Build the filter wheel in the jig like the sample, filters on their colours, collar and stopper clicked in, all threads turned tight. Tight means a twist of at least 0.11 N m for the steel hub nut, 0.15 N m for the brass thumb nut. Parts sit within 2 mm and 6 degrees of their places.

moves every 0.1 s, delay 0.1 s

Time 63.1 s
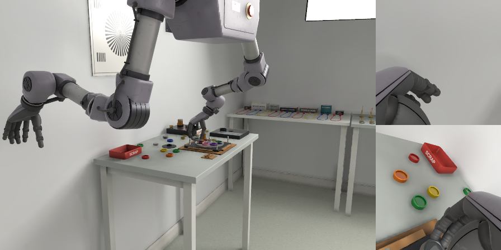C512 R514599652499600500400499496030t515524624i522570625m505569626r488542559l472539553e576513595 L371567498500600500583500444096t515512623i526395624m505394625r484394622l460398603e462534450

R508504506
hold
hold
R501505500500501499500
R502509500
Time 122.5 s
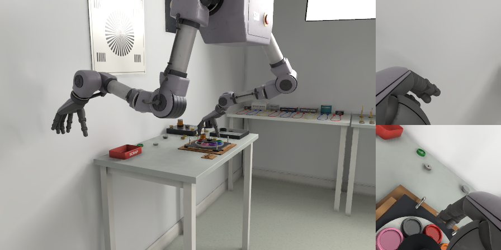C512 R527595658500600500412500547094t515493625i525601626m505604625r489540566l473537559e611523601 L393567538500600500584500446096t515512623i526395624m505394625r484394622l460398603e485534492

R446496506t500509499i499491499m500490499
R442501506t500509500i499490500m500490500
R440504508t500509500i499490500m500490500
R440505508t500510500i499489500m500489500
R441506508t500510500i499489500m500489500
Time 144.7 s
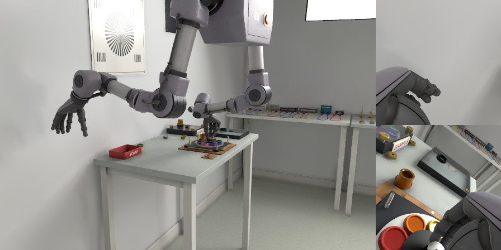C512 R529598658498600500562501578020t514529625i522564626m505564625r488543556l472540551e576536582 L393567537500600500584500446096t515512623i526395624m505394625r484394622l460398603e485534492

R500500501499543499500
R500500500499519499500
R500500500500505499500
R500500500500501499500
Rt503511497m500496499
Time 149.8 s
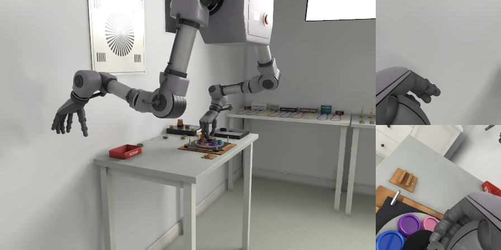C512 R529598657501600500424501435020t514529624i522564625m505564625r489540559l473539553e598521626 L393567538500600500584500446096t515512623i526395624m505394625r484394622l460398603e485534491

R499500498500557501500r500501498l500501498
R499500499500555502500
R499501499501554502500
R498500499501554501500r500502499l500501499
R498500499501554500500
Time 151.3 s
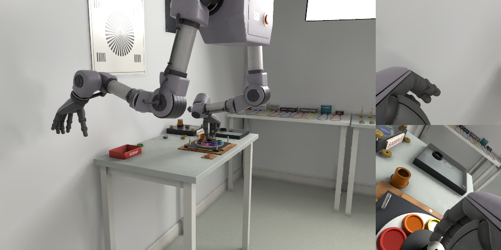C512 R529599658498600500567501574020t515529624i522564625m505563625r488543556l472540550e575536583 L393567537500600500584500446096t515512623i526395624m505394625r484394622l460398603e485534492

R500499501500535499500
R500499501500516498500
hold
hold
hold
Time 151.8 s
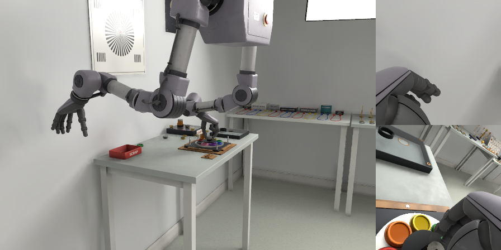C512 R529599658500600501592500540020t515529624i522564625m505563625r488543556l472540550e563537591 L393567537500600500584500446096t515512623i526395624m505394625r484394622l460398603e485534492

hold
R500500501500498500500t501506498i500497499m500497499
R500500501500495500500t500501500i500499500m500499500
R500499500500491500500t500499500i500501500m500501500
R500499500500485501500
R500499500500468501500t500499500i500501500m500501500
R500499500500451500500i500502500m500501500
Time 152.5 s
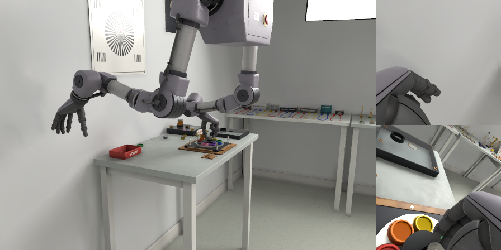C512 R529598658499600501586500552023t515527625i522565625m505565625r488543556l472540550e566537589 L393567538500600500584500446096t515512623i526395624m505394625r484394622l460398603e485534492

R500499499500442500500t500498500i500503500m500503500
R499499499500440500500i500502500
R500499499501441500500r500498504l500498503
R500499499501440501500i500501500r500499505l500499504
R501500499500439501500r500499505l500499504
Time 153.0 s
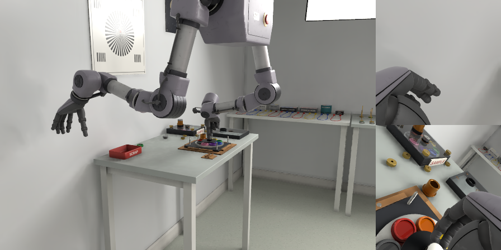C512 R528598657501600500492500600028t514525625i522568625m505568625r488542558l472539552e594532582 L393567538500600500584500446096t515512623i526395624m505394625r484394622l460398603e485534492

R501499499500441501500t501500500r500499505l500499505
R500499499500442501500r500499505
R500499500500446501500r500499504l500499504
R500500500499446501500
R501500500499446501500
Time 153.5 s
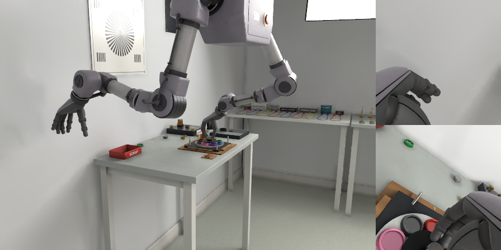C512 R529598657501600501415500553029t515525625i522568625m505568625r489541565l473538558e610524597 L393567537500600500584500446096t515512623i526395624m505394625r484394622l460398603e485534492

R501499500499446500500
R500499500499444500500
R499498500498442500500
R500498500498442500500
R500499500499440500500
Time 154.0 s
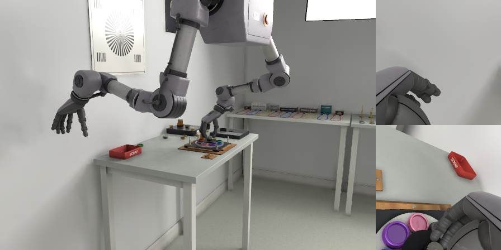C512 R529598657501600502410501457029t515525625i522568625m505568625r489540566l473538560e607518623 L393567538500600500584500446096t515512623i526395624m505394625r484394622l460398603e485534492

R500500501499440500500
R500501500499440499500
R500502500499441498500
R499501499499454498500
R498499499499476498500
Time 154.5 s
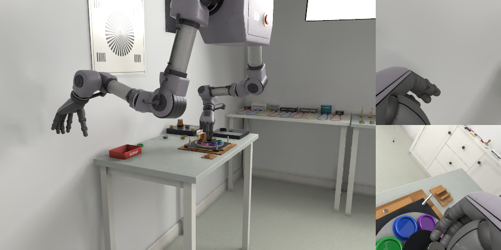C512 R530599658499600502496502400029t515525625i522568625m505568625r489540566l473538560e579527625 L393567538500600500584500446096t515512623i526395624m505394625r484394622l460398603e485534492

hold
R501500500500499499500
hold
hold
Rt500504500i500497500m500497500
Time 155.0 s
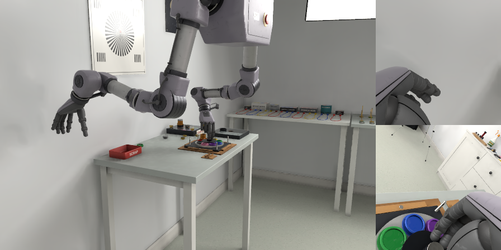C512 R529599657500600501518501402029t515525625i522568625m505568625r489540566l473538560e572529624 L393567538500600500584500446096t515512623i526395624m505394625r484394622l460398603e485534492

Rt500506500i500495500m500495500
hold
Rt499500500i500495500m500495500
Ri500495500m500501500
Rt500505499i500499500m500499500
Rt501511498i500499499m500498499r500500499l500500498
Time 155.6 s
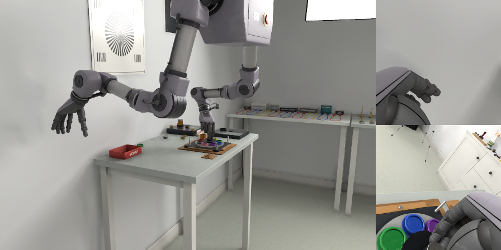C512 R529599657500600501517501402022t515526625i522563626m505564625r489540566l473538560e572529624 L393567537500600500584500446096t515512623i526395624m505394625r484394622l460398603e485534492

Rt501512497i500498498m500496498r500500497
R500500500500512500500t501509498i500497499l500500497
R500501499500534500500r500500497
R500500499500550500500t501509498i500496499r500500497l500500498
R500500499499555501500t501510498m500496499l500500498
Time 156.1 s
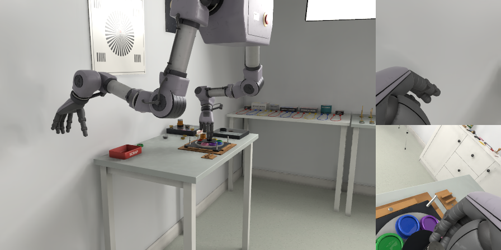C512 R529599657501600501486501401020t515529625i522564625m505564625r489540562l473538556e578527625 L393567538500600500584500446096t515512623i526395624m505394625r484394622l460398603e485534492

R500500499499556501500t501511497i500495499m500495499r500500497l500500498
R499500499500557501500t501512497l500501498
R499500499500557501500m500494498r500501497l500501498
R499500499500556502500l500501498
R499501499500556502500
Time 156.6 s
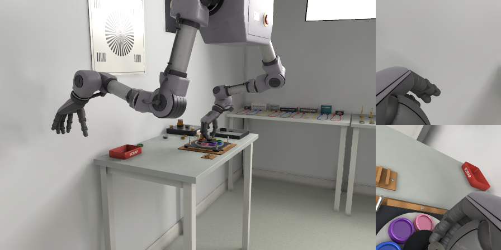C512 R529599657501600500409501459019t515529625i522563625m505564625r488541558l473539553e605519624 L393567538500600500584500446096t515512623i526395624m505394625r484394622l460398603e485534491

R499500499501555501500r500501499l500501498
R499500500501554501500
R499500500501554501500
R499500500501553500500
R499500500501554500500
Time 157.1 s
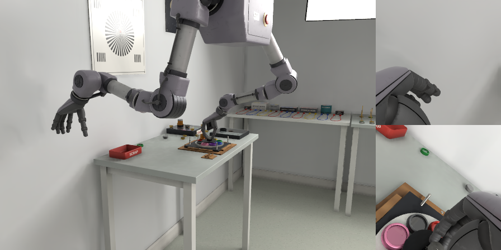C512 R529599657500600499416500554019t515530625i522564625m505564625r488542556l472540551e611523601 L393567538500600500584500446096t515512623i526395624m505394625r484394622l460398603e485534491

R499500500501555500500
R499501501501556499500
R499500501501557499500
R500500501501556499500
R500500501501556499500
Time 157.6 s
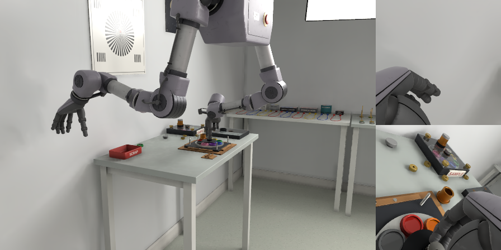C512 R529599657498600499510501599019t515529625i522563625m505564625r488542556l472540551e587533580 L393567537500600500584500446096t515512623i526395624m505394625r484394622l460398603e485534492

R500500501500557499500t503512497r500501499l500501500
R500500501500557499500
R500500501500556499500
R500500500500547499500
R500499500499526499500
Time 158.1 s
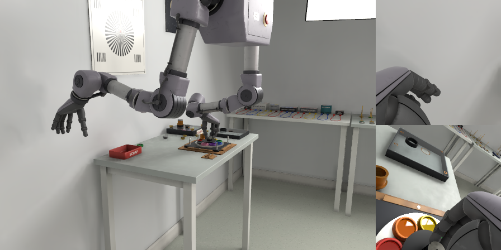C512 R529599658498600501585501553019t516529625i522563625m505564625r488543556l472541551e568537587 L393567538500600500584500446096t515512623i526395624m505394625r484394622l460398603e485534492

hold
hold
hold
R500500500500498499500t500507498i500497499m500497499
R500500500500496500500t500501500i500499500m500499500
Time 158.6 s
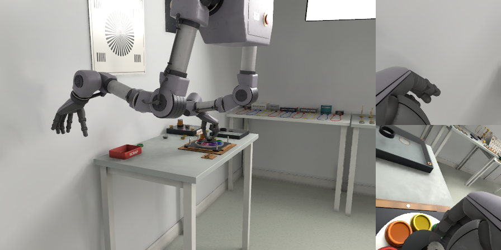C512 R529599658499600500591501541019t516529625i522563625m505564625r488543556l472541551e564537591 L393567538500600500584500446096t515512623i526395624m505394625r484394622l460398603e485534492

R500499500500492500500t500499500i500501500m500501500
R500499500500485500500
R499499500500468500500t500499500i500501500m500501500
R500499500500451500500i500501500m500501500
R501499498501443500500t500496500i500504500m500504500
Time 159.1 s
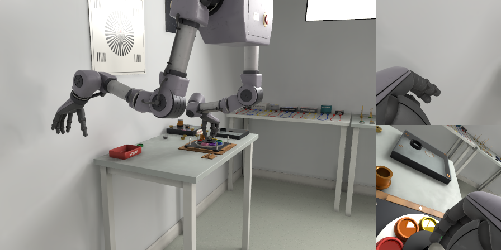C512 R528598658500600499564501577024t516527625i522565626m505566626r488543556l472541551e572536584 L393567538500600500584500446096t515512623i526395624m505394625r484394622l460398603e485534492

R500499499501440501500
R500499499500440501500m500502500r500499502l500499502
R500499500500439501500t499500500r500498506l501498505
R500499499501441501500r500497507l501497506
R500499499501441501500r500498506l500498505
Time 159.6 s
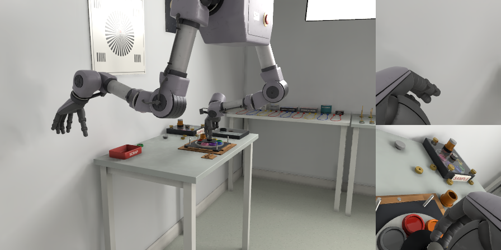C512 R529598657501600500461501592030t515524625i522569626m505569626r489541561l473538555e599530584 L393567537500600500584500446096t515512623i526395624m505394625r484394622l460398603e485534492

R500499499500443501500r500499504l500499503
R501499500500444501500r500500503l500500502
R501499500499446501500
R500499500499446501500l500500501
R499499501499446500500
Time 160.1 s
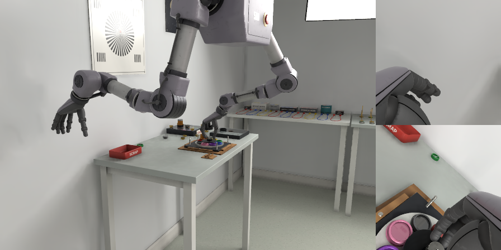C512 R529598657501600501403500526029t515524625i522569626m505569626r489540565l473537559e612522603 L393567538500600500584500446096t515512623i526395624m505394625r484394622l460398603e485534492

R500499500499443500500
R500498500499442500500
R500498500498442500500
R500499501498440500500
R499500501499441500500
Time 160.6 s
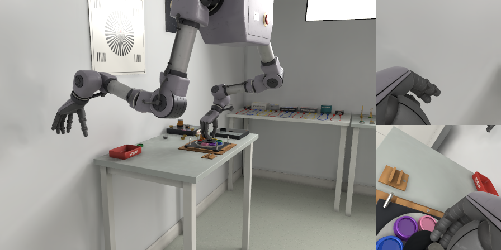C512 R529598657500600502429501430029t515524625i522569626m505569626r489540566l473537559e603519625 L393567538500600500584500446096t515512623i526395624m505394625r484394622l460398603e485534492

R500501500499441499500
R500502500499441499500
R499500500499452499500
R499499499499476498500
R501500500500494498500
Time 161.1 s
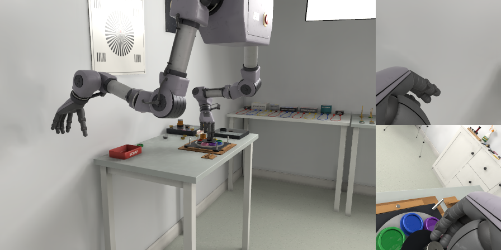C512 R529599657498600500515501401029t515524625i522569626m505569626r489540566l473537559e574528624 L393567537500600500584500446096t515512623i526395624m505394625r484394622l460398603e485534492

R501500500500499499500
hold
hold
Rt500506500i500495500m500496500
Rt500507500i499494500m500495500
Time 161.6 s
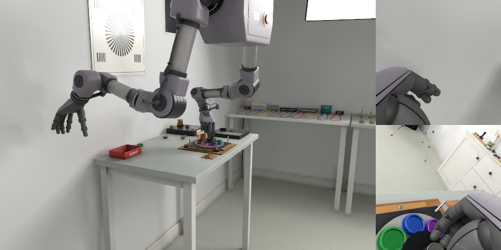C512 R529599657500600500517500402029t515525625i522569626m505569626r489540566l473537559e572529624 L393567538500600500584500446096t515512623i526395624m505394625r484394622l460398603e485534492

Rt500507500i499494500m500494500
Rt500501499i499494500m500494500
Rt500507498i500496499m500498499
Rt501516495i499493497m500495497r500500498l500500499
Rt502526492i499490496m500492496r500500497l500500497
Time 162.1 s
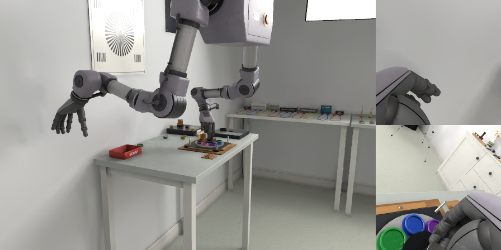C512 R529599657500600500517500402021t515527625i522563626m505563626r489540566l473537559e572529624 L393567537500600500584500446096t515512623i526395624m505394625r484394622l460398603e485534492

Rt503527491i499488496m500490496r500500497
R499500500500512500500r500500497l500500497
R499500499500534500500r500500497l500500498
R500500499500549500500m500490496r500500497l500500498
R500500499500554501500
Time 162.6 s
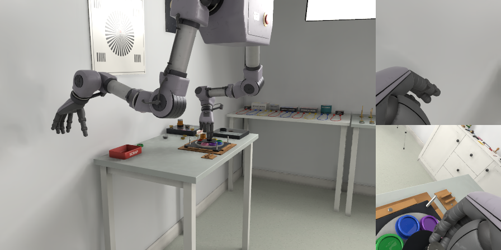C512 R529599657500600501485501401019t514530625i522563626m505563625r489540560l473537555e578527625 L393567538500600500584500446096t515512623i526395624m505394625r484394622l460398603e485534492

R499500499500556501500i499487496r500501497l500501498
R499500499500556501500
R499500499500555501500
R499501499500557501500r500501499l500501498
R499501500500556501500
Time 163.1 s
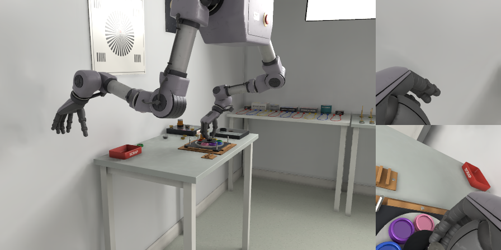C512 R529599657501600500405501469018t514530625i522563626m505563625r488541557l473539552e608518621 L393567538500600500584500446096t515512623i526395624m505394625r484394622l460398603e485534491

R499500500501555501500
R499500500501554501500t505525492r500501499l500501499
R499500500501552501500
R499500500501554500500
R499501500501555500500
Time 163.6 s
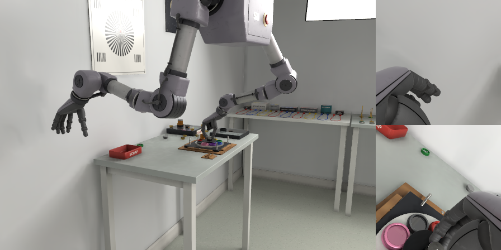C512 R529599657499600498415500553018t515530625i522563626m505563625r488543556l472540551e611523601 L393567538500600500584500446096t515512623i526395624m505394625r484394622l460398603e485534492

R499501500501556499500
R499500501501555499500
R499500501501555499500
R499500501501556499500
R500500501501556499500
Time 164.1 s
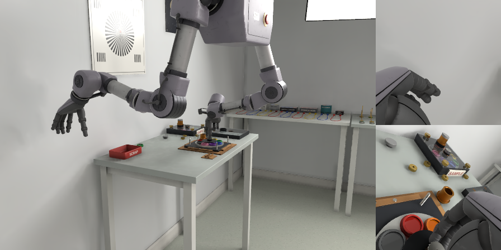C512 R528599657498600499500501600018t513530625i522563626m505563625r488543556l472540551e592532581 L393567537500600500584500446096t515512623i526395624m505394625r484394622l460398603e485534492

R500500501500557499500
R500500501500556498500t508525491
R500500501499557498500
R500499501499548499500t513525491
R501499500499528498500
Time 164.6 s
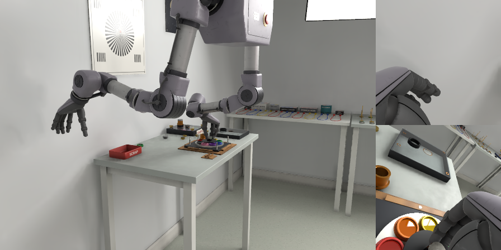C512 R528599658498600501584502554018t512530624i522562626m505565626r488543556l472540551e569537587 L393567538500600500584500446096t515512623i526395624m505394625r484394622l460398603e485534492

R502500498i499489496m500487494
Rt501520493m500485494
hold
Rt499512496i500495498m500491496
Rt500502500i500499500m500499500
Rt501500500i500501500m500501500
Rt501500500
R501500497500500500500t500500499i500501500m500501500
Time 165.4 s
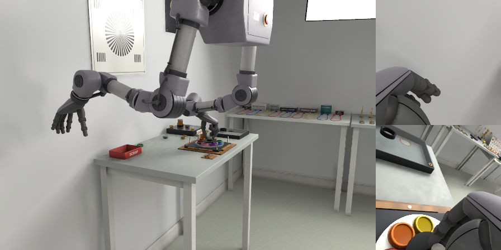C512 R529599658499600500592501540018t521531624i522562625m505566626r488543556l472540551e563537592 L393567538500600500584500446096t515512623i526395624m505394625r484394622l460398603e485534492

Rm500501500
Rt499497500i500503500m500504500
Rt496492500i501509499m500507499r500498504l500499503
Rt494490500i501510499m500505499r500499505l500499504
Rt495494500i501506500m500501500r500499505l500499505
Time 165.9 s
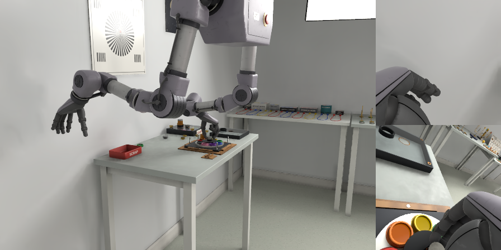C512 R529599658499600500592501540026t520528624i522567625m505570626r488542557l472540551e563537591 L393567538500600500584500446096t515512623i526395624m505394625r484394622l460398603e485534492

Ri500501500r500499506l500499505
Rm500499500r500499505l500499504
Ri500499500l500499503
R500500500500498500500
R500500500500494500500r500500501
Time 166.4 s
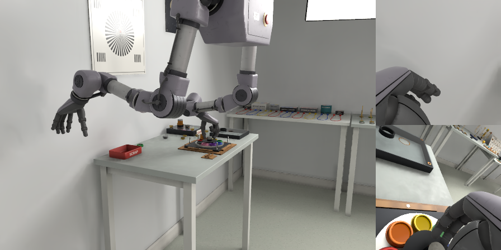C512 R529599658499600500591501540035t515522624i523572625m505571625r489540565l473538559e564537591 L393567538500600500584500446096t515512623i526395624m505394625r484394622l460398603e485534492

R500499500500490500500
R500499500500480500500
R500499500500462500500
R500501499500448500500
R500501498501442500500
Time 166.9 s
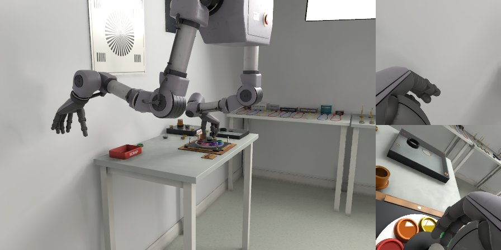C512 R528598658499600500573501568035t515522624i523572625m505571625r489540566l473537559e570537586 L393567538500600500584500446096t515512623i526395624m505394625r484394622l460398603e485534492

R500501499501450501500
R500500500501470501500
hold
hold
hold
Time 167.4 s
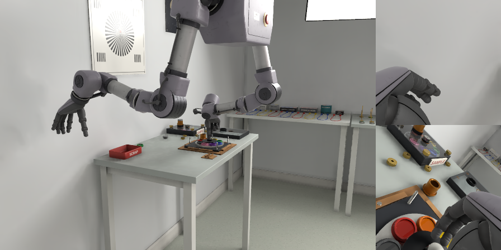C512 R528599658499600500514500599035t515522624i523572625m505571625r489540566l473537559e586534580 L393567538500600500584500446096t515512623i526395624m505394625r484394622l460398603e485534492

Rt500502500i500498500m500497500
Rt500504500i500496500m500495500
Rt500504500m500495500
Rt500504500i500496500m500495500
Rt500503500i500496500m500495500
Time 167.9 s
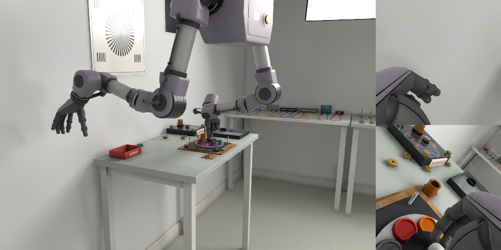C512 R528599658499600500515500599028t515525624i522568625m505567625r489540566l473537559e586534580 L393567538500600500584500446096t515512623i526395624m505394625r484394622l460398603e485534492

Rt500503500i500496500m500495500
Rt500499500i500496500m500500499
Ri500496500m500501499
Rt500499500i500496500
Rt500506499i500498499m500497499
Rt501513497i500496498m500494498r500500497l500500498
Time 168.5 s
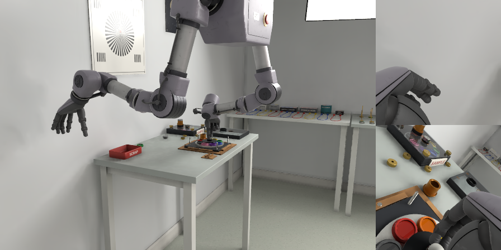C512 R528599658499600500515500599023t515525624i522562626m505565625r489540566l473537559e586534580 L393567538500600500584500446096t515512623i526395624m505394625r484394622l460398603e485534492

Rt501511498
R500500500500507500500t501511497i500495498m500494498r500500497l500500497
R500500500500524500500t501513497i499493498m500493498r500500497
R500500501500539500500t502515496m500493498l500500498
R500500501499545500500t503517495i499492498m500493497r500500497l500500498
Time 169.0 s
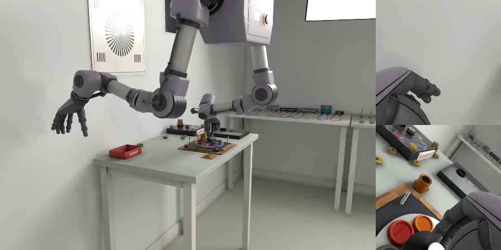C512 R528599657499600500536500593020t513528624i522562625m505563625r489540562l473537556e582535580 L393567537500600500584500446096t515512623i526395624m505394625r484394622l460398603e485534492

R500500501499547500500t505519494i499491497m500491496r500500497l500500498
R501500500499546499500t504518495i499493498l500501498
R502500499499540499500m500489496r500501497l500501498
R502500498499522499500t506520494i500494498m500486495l500501498
R502500497499507499500m500485494
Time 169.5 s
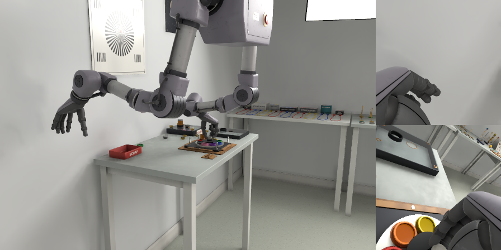C512 R528599659498600501591501542016t515531624i521558624m505566626r488541557l473538553e565537590 L393567538500600500584500446096t515512623i526395624m505394625r484394622l460398603e485534492

Rt502518494i499494498m500483493r500501499l500501499
R502501496r500502499
Rt500511497i500496499m500489496r500501500
Rt500502500i500499500m500498500r500499501l500499500
Rt500499500i500501500m500501500
Ri500501500
Rt500500499i500501499m500501499
Rt500499500i500501500m500501500
Rt500496500i500504500m500504500
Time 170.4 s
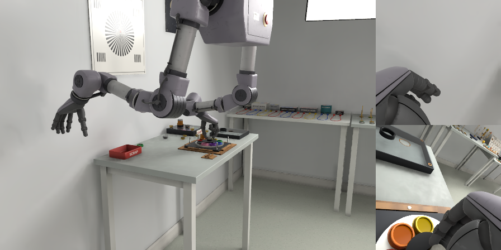C512 R528599659499600501592501540020t517530624i522561624m505567626r488541557l473538551e563537592 L393567538500600500584500446096t515512623i526395624m505394625r484394622l460398603e485534492

Rt499492500i501510500m500506499r500499504l500500503
Rt498491500i501511500m500504499r500499505l500499505
Rt498494501r500499506l500500506
Rt499499500i500503501r500500505l500500505
Ri500500501r500500504l500500503
